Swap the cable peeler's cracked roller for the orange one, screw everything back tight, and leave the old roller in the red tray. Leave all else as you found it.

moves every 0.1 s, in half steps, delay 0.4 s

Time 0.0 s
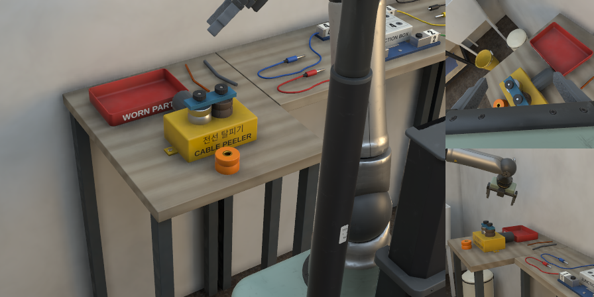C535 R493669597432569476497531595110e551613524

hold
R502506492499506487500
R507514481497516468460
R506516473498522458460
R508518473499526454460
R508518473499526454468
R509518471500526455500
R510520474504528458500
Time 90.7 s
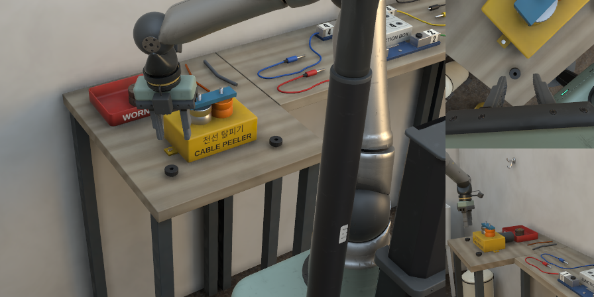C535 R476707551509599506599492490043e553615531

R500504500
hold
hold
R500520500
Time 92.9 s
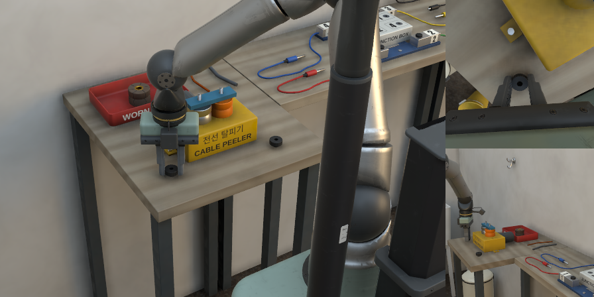C535 R475726549500600500600500502026e552621543

R515410530500450500500
R522416546500450500500
R527424558498450500500
R531434567499448498500
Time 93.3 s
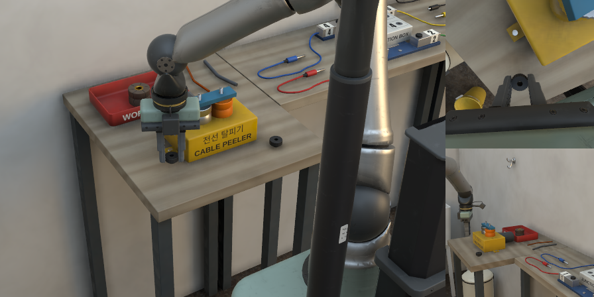C535 R475716550500600500599500513026e556619541

R535446576500450498500
R535456576500452500500
R528478562500460500500
R520500546500472500500
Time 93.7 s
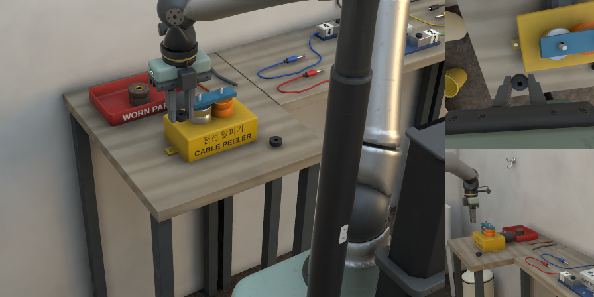C535 R480698561499600500587501550026e567621543

R511516523502484500500
R504522507
R500514500
hold
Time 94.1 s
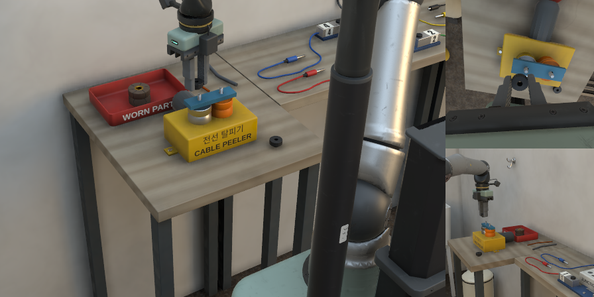C535 R487690576500600499566501575026e574628552

hold
R500510500
R498518500
R498522500
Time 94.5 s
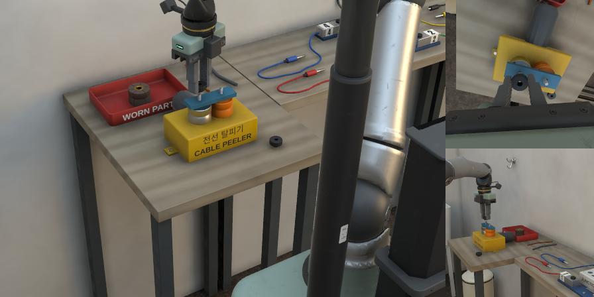C535 R488693578499600500562500578026e576630555

R500520500
R500512500
R500504500
hold
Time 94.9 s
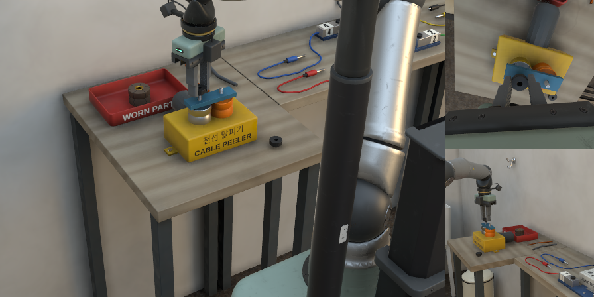C535 R488697577500600500563500578026e576631556

hold
R500504500498546500500
R500504500498594500500
R500504500500610498500
R500506500500610498500
R500504500500610500500
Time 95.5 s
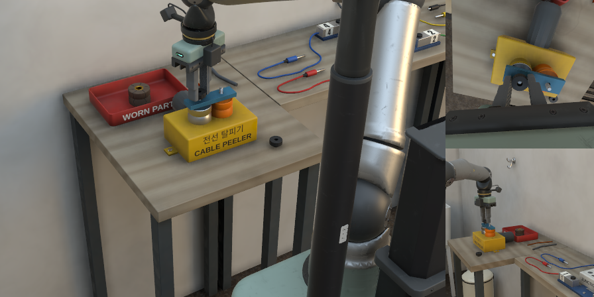C535 R488698577500600500563500578025e576631556

R500504500500612500500
R500504500500612500500e465472448
R500504500500610498500
R500504500500610498500
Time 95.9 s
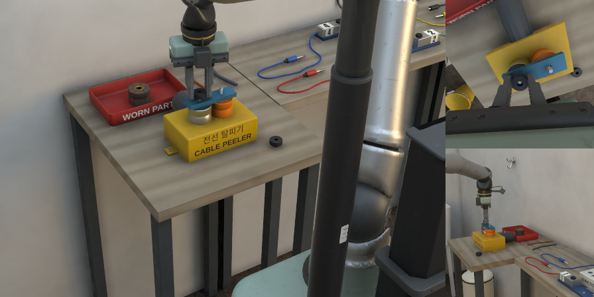C535 R488698578500600500599500514025e570622544

R500504500500612500500
R500504500500612500500
R500504500500612500500
R500504500500610500500
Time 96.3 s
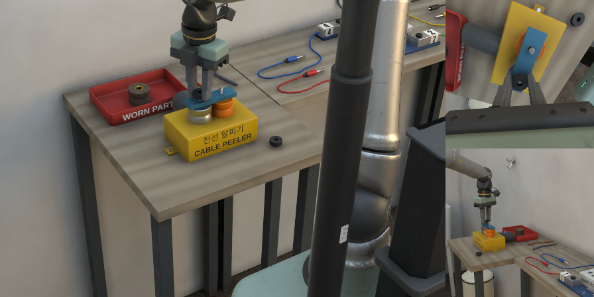C535 R488698577500600500570500428025e561614530

R500504500500610500500e488498491
R500504500500612500500
R500504500500612500500
R500504500498612500500
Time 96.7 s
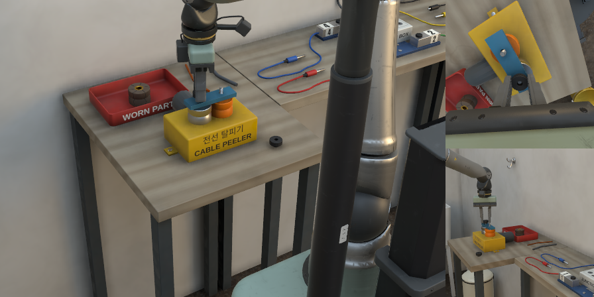C535 R488698577500600500503500400025e557612524

R500504500498610500500
R500504500500610500500
R500504500500612500500
R500504500500612500500
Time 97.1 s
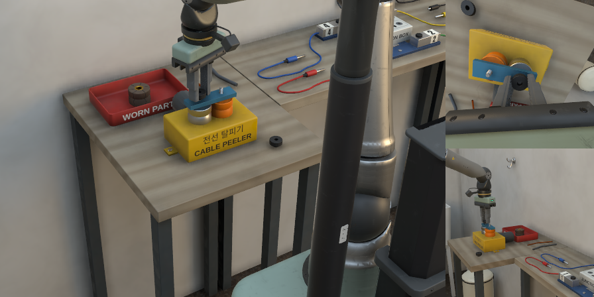C535 R488698577500600500428500431025e554612521

R500504500500610500500
R500504500500610500500
R500504500500612500500
R500504500500612500500
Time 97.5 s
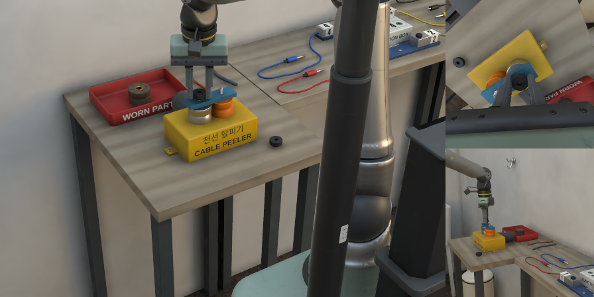C535 R488698577500600500400500507025e552611519

R500504500500610500500
R500504500500610500500e501502504
R500504500500604500500
R500504500500566500500
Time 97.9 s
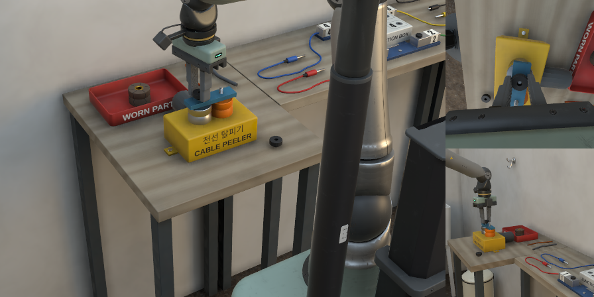C535 R488698577500600500439500579025e550611518

hold
hold
hold
R500504500500502500513
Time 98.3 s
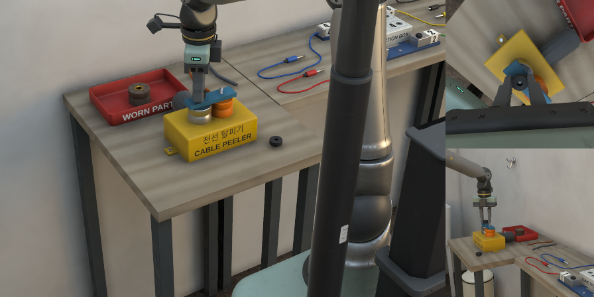C535 R488698577500600500515500599025e550611518

hold
hold
hold
R498500500500474500500
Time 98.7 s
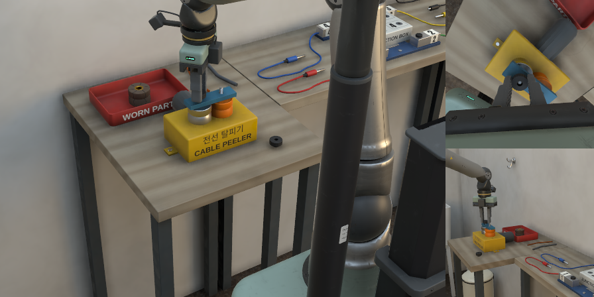C535 R488698577500600500525500597025e550611517

R498500500500430500500
R500500500500400500500
R502498500500392500500
R500498500500390500500
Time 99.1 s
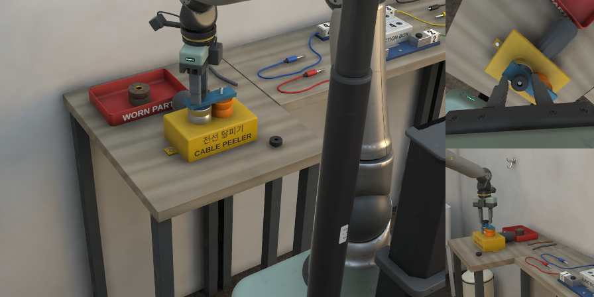C535 R488699577500600500523500597038e550611518

R500500500500390500500
R500500500500390500500
R500500500500392500500
R500500500500392500500e511502513
